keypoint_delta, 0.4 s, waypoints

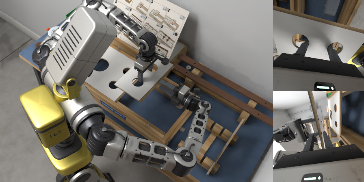R 152 1122 838, -79 3 61, 2 100 -2, 31. L 77 1123 897, 0 100 -1, -61 -1 -79, 62. Base. Camera 2208, 3 81 58, 100 -3 0

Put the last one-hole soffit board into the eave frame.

R563458453498579500524573480 L499577496510503515497498499 B500500500
